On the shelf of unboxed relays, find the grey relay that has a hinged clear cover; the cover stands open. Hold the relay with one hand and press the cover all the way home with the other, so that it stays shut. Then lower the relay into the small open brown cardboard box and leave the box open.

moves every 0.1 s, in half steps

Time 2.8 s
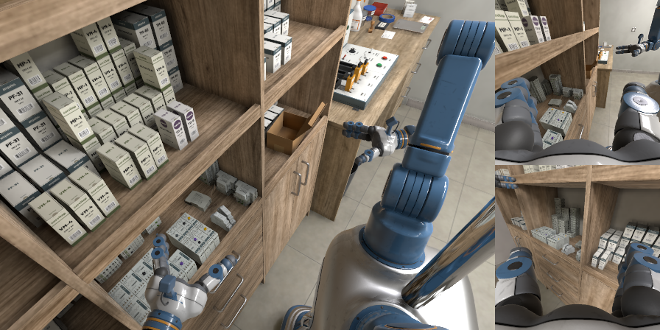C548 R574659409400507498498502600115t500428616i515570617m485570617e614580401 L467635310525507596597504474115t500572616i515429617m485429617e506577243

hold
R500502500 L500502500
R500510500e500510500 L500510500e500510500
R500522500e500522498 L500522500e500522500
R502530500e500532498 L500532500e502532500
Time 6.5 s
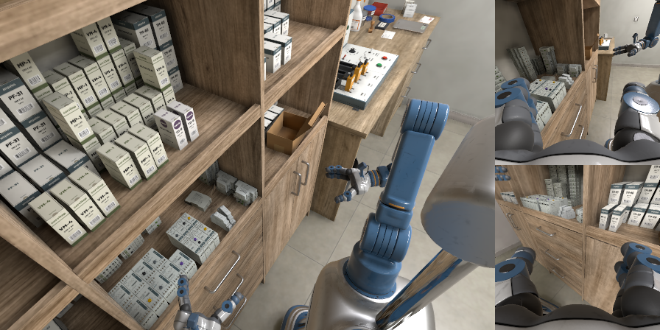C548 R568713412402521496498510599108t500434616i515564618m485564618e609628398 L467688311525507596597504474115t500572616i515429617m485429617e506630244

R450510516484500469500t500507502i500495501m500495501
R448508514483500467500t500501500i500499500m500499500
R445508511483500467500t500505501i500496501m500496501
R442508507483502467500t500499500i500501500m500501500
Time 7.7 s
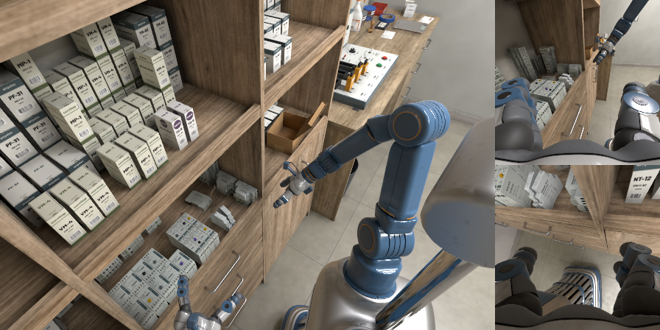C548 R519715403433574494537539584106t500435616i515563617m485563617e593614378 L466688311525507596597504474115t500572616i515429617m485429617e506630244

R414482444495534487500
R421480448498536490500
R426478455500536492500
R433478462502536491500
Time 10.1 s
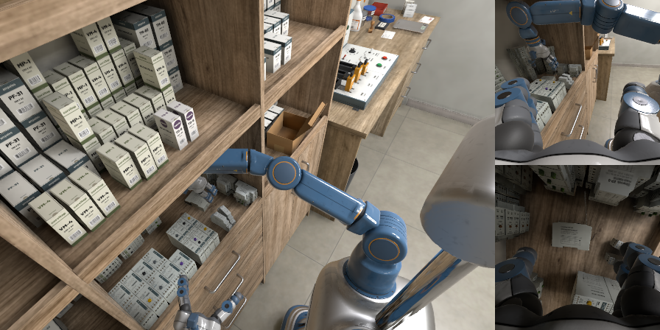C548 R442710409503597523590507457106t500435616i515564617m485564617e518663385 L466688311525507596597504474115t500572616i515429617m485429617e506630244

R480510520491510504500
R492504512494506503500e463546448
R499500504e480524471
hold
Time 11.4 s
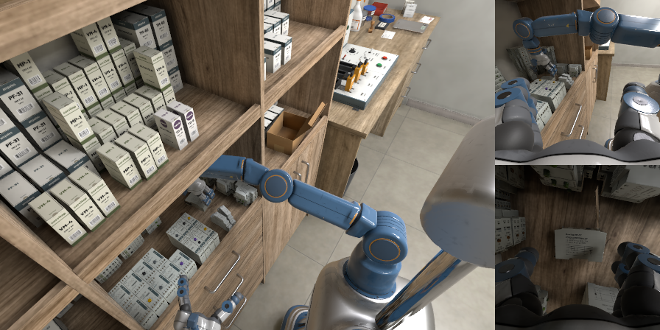C548 R439721414501598520588508453099t500438617i515560618m485560618e513673383 L467688311525507596597504474115t500572616i515429617m485429617e506630243

R498544500
R500532500t500498499
R502520500
R502512500
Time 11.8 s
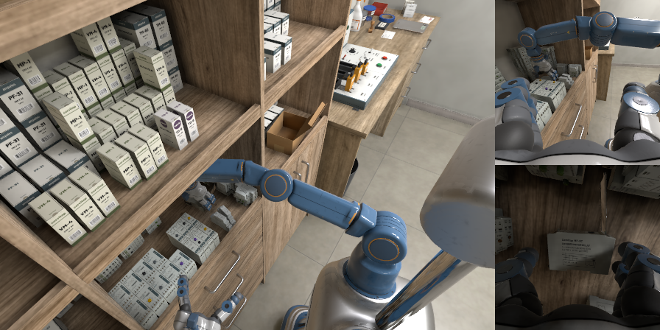C548 R439729414501598519588508454101t500438616i515561618m485561618e514675385 L466688311525507596597504474115t500572616i515429617m485429617e506630244

hold
hold
hold
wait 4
R502502498t500506500i500496500m500496500 Lt500495500i500505500m500505500
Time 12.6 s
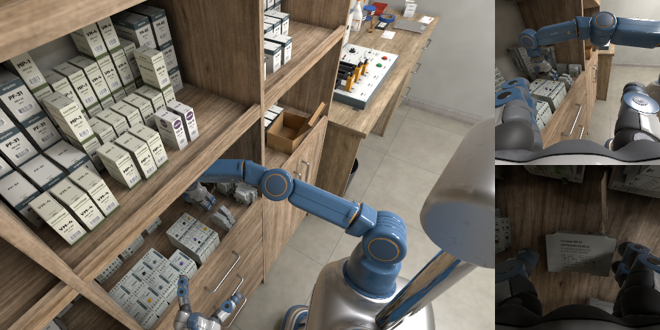C548 R439730414501598519588508454101t500438616i515562618m485561618e514675385 L466688311525507596597504474115t500572616i515430617m485430617e506630244

R502506498 L502498500
R500506500i500496500m500496500 L503496504499500496500t500495500i500505500m500505500
R500506500t500505500i500496500m500496500 L504494511500500490500t500496500i500504500m500504500
Rt500506500i500496500m500496500 L507488523499500484500t500498500i500500499m500500499
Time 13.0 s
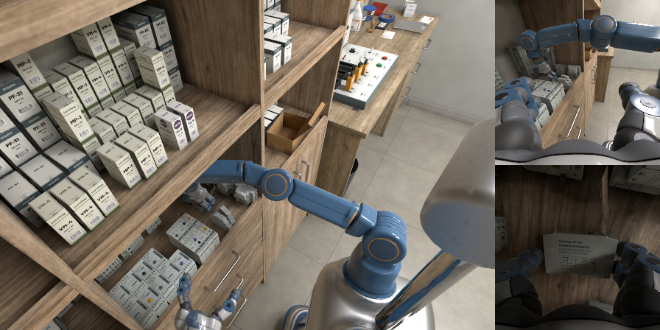C548 R439731413501598519588508454090t500444616i515557618m485557618e514676385 L467687312526506596597499474107t500565616i515436618m485436618e506630244

R502498500i500496500m500496500 L510484533497500476500t500495502i500504501m500504501
R502490500t500506500i500496500m500495500 L510480539498500468500t500499500i500501500m500501500
R502476500500500502500t500501500i500500499m500500499 L508478543497500464500t500497501i500503501m500503501
R503454495503496504500t500508500i500494500m500494500 L509480545497502464500t500492501i500507501m500507501
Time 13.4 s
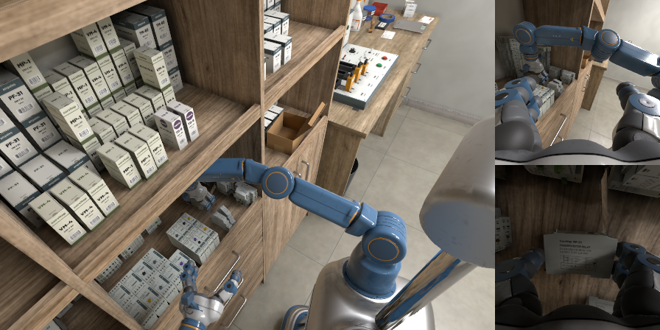C548 R440728413500598520588509454086t500447616i515555617m485556617e515674386 L469683321527502596593475474102t500563617i515438618m485438618e507629247

R509436492507492505500t500516500i500488501m500488501 L507482546497502464500t500501499i500501499m500501499
R518426486514484508500t500521498i500483501m500483501 L503484546497502464500t500499500i500501500m500501500
R526426479518476509500i500483500 L503486546495504464500t500504498i500497499m500497499
R532438475520472510500t500521497i500481499m500481499 L501486545495506464500t500502499
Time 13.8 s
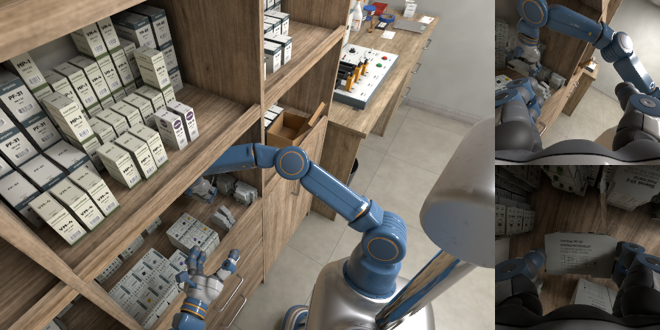C548 R444713410491595530593519469082t500450616i515554618m485555618e524657390 L470679332530497595582449473100t500562617i515440618m485440618e505629251

R534452477520470510500 L499490545495506464500
R534462477518470509500 L497494545495506464500
R534468477518470509500 L494496544493508465500
R536472477518470509500 L494496542493510465500
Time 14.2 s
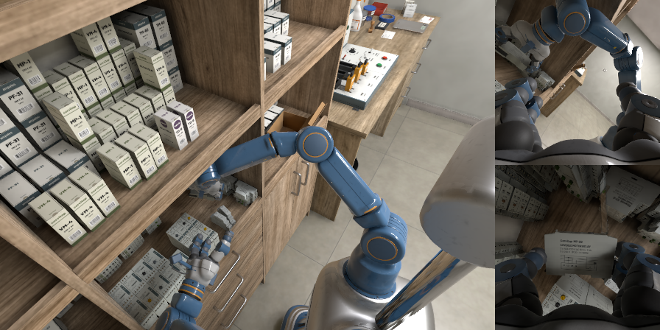C548 R451705405475588540595529494082t500450616i515554618m485554617e538641392 L468678342534493594563427472102t500563616i515438617m485438617e500632257

R536474477516468509500 L494500540492510467500
R537476479514468509500 L494502540492512467500
R537478481514468509500 L496504540490512467500
R537478479514468508500 L497508537490514467500
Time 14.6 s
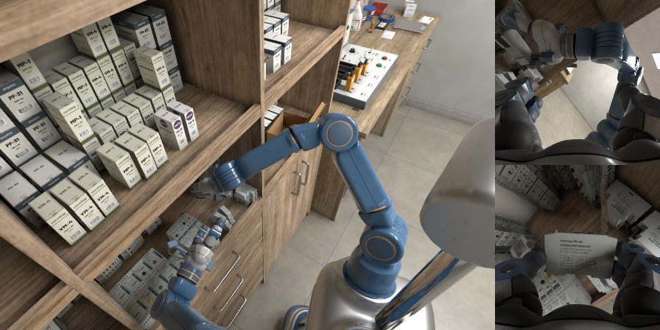C548 R459700400459581542591535521082t500450616i515554618m485554617e551631392 L467679351541491591539412473102t500563616i515438617m485438617e495637263

R539476480514466508500 L499508535490514469500
R539476482512466510500 L499510535488516470500
R539478482510466510500 L503510534486516470500
R539478482510466510500 L504510532486516470500
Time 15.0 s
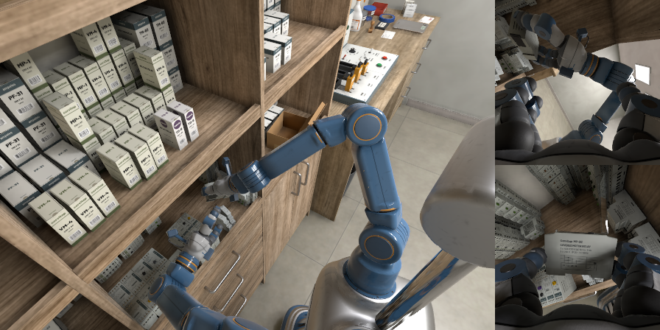C548 R468695396443574536579538547082t500450616i515554618m485554617e566622389 L467681359550489586514403479102t500563616i515438617m485438617e490643271

R541478482510466510500 L508510531486516470500
R542476484508466509500 L512510530486516470500
R542476486506466509500 L514510532486518472500
R544476487506466511500 L517510533484518472500
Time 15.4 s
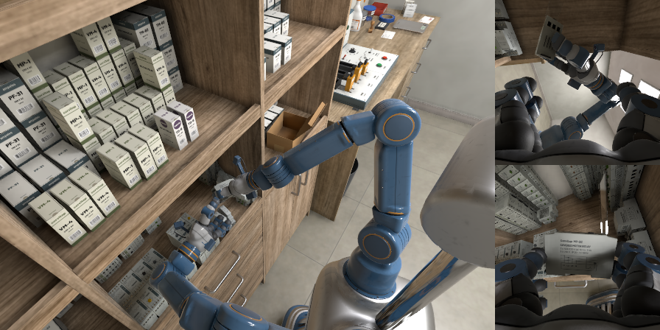C548 R477690392429567523561540569082t500450616i515554618m485554617e581616383 L470684366558486580490401490102t500563616i515438617m485438617e487649278

R544474487504466511500 L519508533484516472500
R544472487502466512500 L525504532484516472500
R544470487501466514500 L527504532484518471500
R545470489498466513500 L527502535484518471500
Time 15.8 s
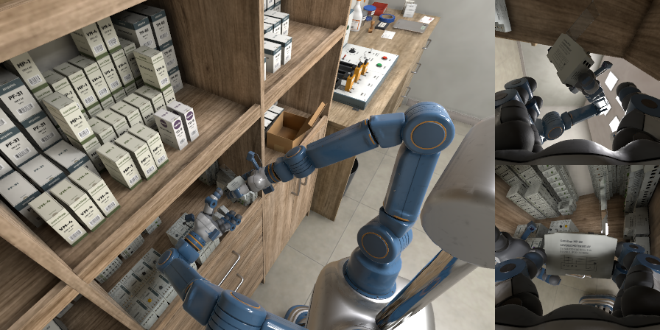C548 R487684390419558505537544582082t500450616i515554618m484554617e594612372 L475685373565482574468405505102t500563616i515438617m485438617e486654285

R545468491496464513500 L530500537484516472500e503514538
R546468493494466513500 L534496540484516472500e508510539
R546464495493468516500 L537490544484516471500
R546460495491468516500 L538488548486516470500
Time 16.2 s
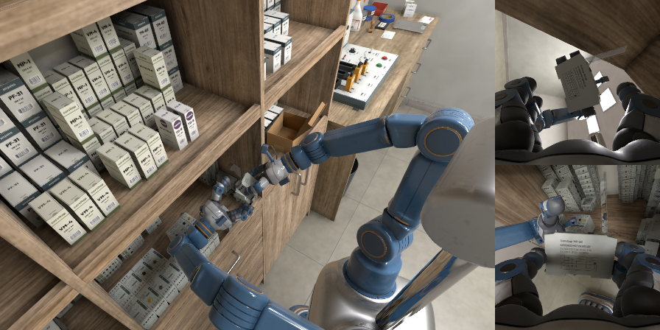C548 R497676388415549481510549586082t500450616i515554618m484554617e601611365 L482684382570476568450416522102t500563616i515438617m485438617e488658294

R542458498491470516500 L538484550486514470500
R536464499491474516500 L536480548486512472500
R531470502491478514500 L533478544490510478500
R519478502491486508500 L523482534495508483500
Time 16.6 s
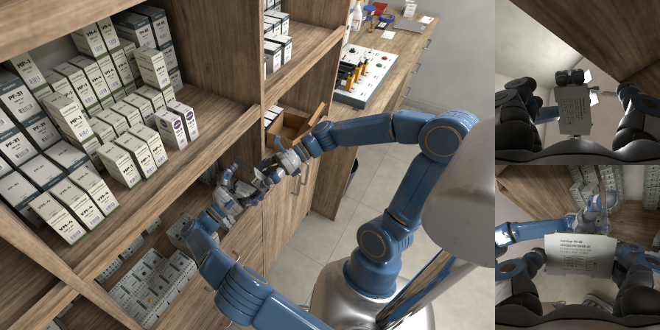C548 R505669388415538463488555583082t500450616i515554618m484554617e603611364 L490680393570468563438430534102t500563616i515438617m485438617e490660301

R510486500495492505500 L514490522498506488500
R504492499496496503500 L506494509
hold
R500500500
hold
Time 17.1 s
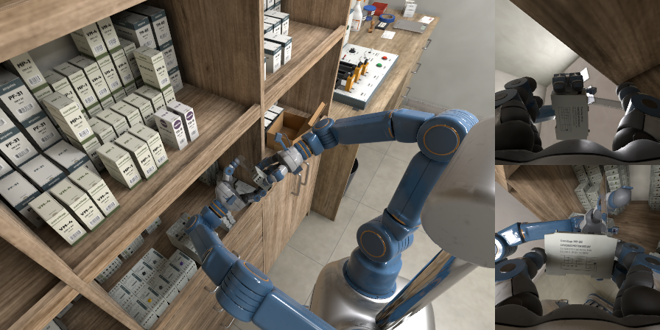C548 R506668388416536460485556581082t500450616i515554618m484554617e602611365 L491679395570466562436432535102t500563616i515438617m485438617e490661303

hold
hold
L511494502500498498500t500495500i500505500m500505500
L521488504499496496500t500489500i500511500m500511500
R502498500 L526482497501496496500t500489500i500512500m500512500
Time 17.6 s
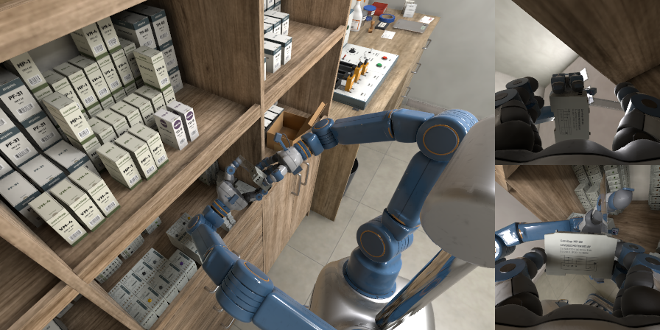C548 R505668388416536460485557581082t500450616i515554618m484554617e602611365 L493677395569465564434433535094t500559616i515442617m485442617e491659302

L526480489501496496500t500489500i500512500m500512500
L521474473501494496500t500489500i500512500m500512500
L517472460t500489500i500512500m500512500
L513472453t500489500i500512500m500512500
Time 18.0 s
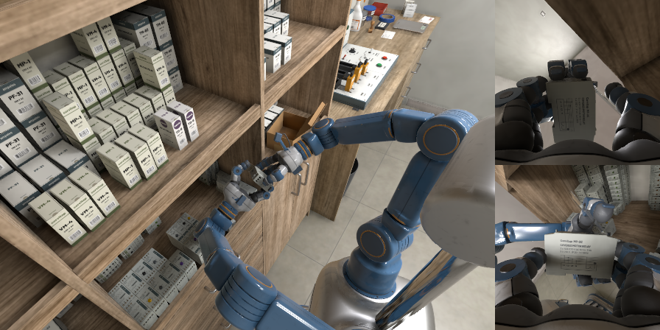C548 R506668388416536460485556581082t500449616i515554618m485554617e602611365 L498672390565463566431435532068t500546616i515455618m485456618e492651296

L509472453500500500500t500488500i500498500m500499500
L507476462t500495500i500500499m500500499
L504482471t500495499i499506499m499506499
L503490483t500491496i499515497m499514497
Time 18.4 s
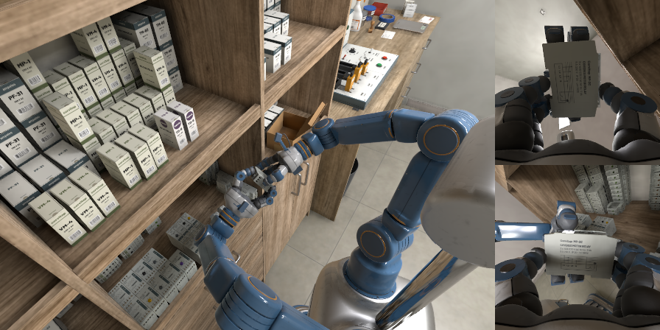C548 R506668388416536460485557581082t500449616i515554617m485554617e602611365 L500668381565463566431435532058t500538616i516457617m485458617e493644288

L500494492t500485494i500518496m500518496e506492499
Lm499516497
Rm501482500 Lt500483494i499518496m499518496
L500498498
hold
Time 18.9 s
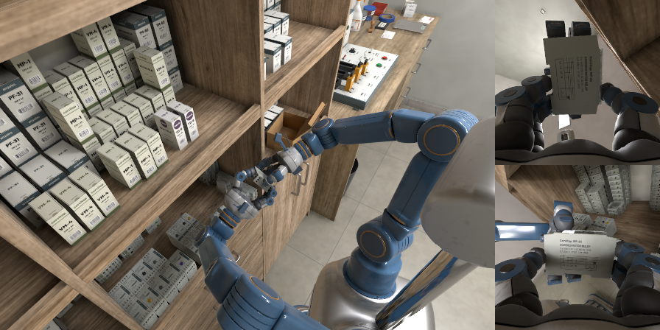C548 R506668388416536460485557581082t500449616i516553617m485554617e602611364 L500667381565463566431435532055t500538615i516461617m486461617e494643288

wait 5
L500498500
hold
hold
hold
Lt500489497i499511498m499511498
Lt500498500i500502500m500502500
Lt500501500i500499500m500499500
Lt500501500i500499500m500499500
Lt500502500i500498500m500498500
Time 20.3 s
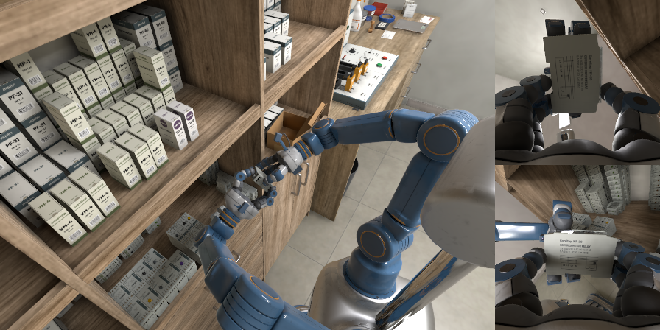C548 R506668388416536460485557581082t500449616i516553617m485554617e602611365 L500667381565463566431435532059t500540616i517458618m486458618e494644288

L502500500t500502500i499498500m499498500
Lt500507500i499495500m499495500
Li499495500
Li499498500m499497500
hold
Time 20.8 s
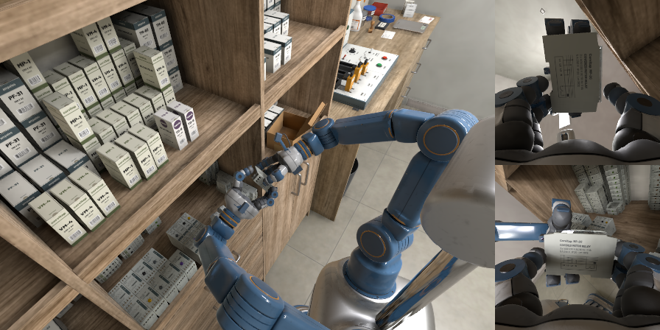C548 R506668388416536460486557581082t500449616i516553617m485554617e602611365 L500667381565463566431435532069t500546616i516454618m485454618e494644288

R504498501 L498502498
R513496502502500500500 L493504493
R524494510506504497500 L483510487
R540494525507506493500 L473518477
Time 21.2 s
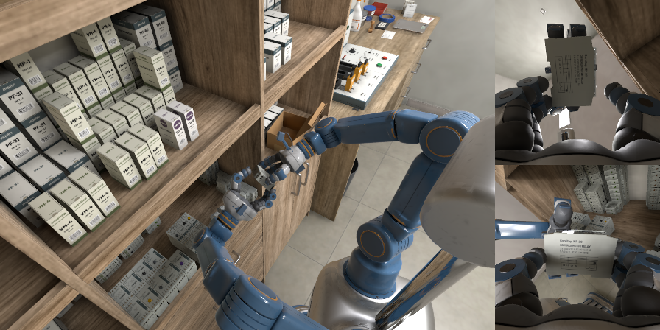C548 R508667389415537462487555582082t500449616i516553617m485554618e604611362 L498668379565463566431435532070t500547616i515454618m485454618e493644288

R550496545510510488500 L466522470m500501500
R552502567515514485500 L465524468
R547508585519518482500 L470520471
R541514596519518482500 L479512478
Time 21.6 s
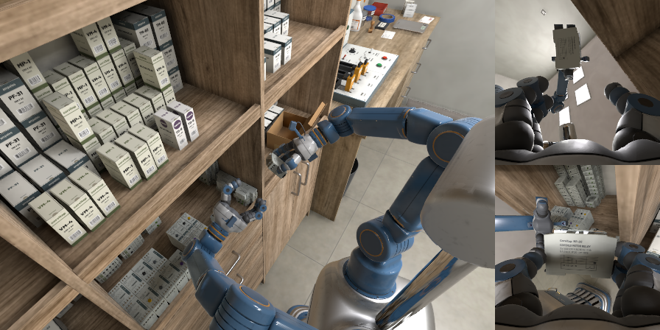C548 R519668403417550475502547588082t500449616i516553617m485554618e605611358 L491673373565463566431435532070t500547616i515454618m485454618e490648285

R534518601519518480500 L487508486
R528522603517518480500
R524524601517518480500
R522526600515516481500
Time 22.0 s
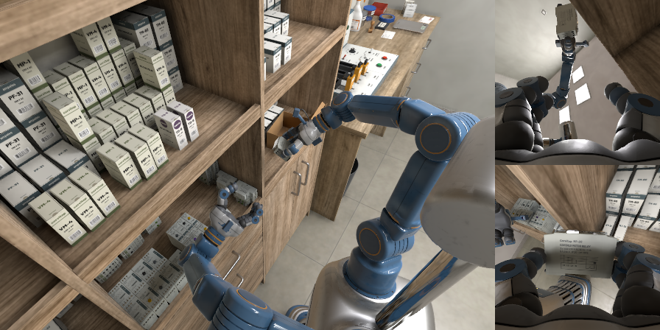C548 R526673425424564493520533592082t500449616i516553617m485554618e601611364 L489674371565463566431435532070t500547616i515454618m485454618e489649284

R520528600513516483500
R518532600513516483500
R515534599513514481500
R513534599511512482500
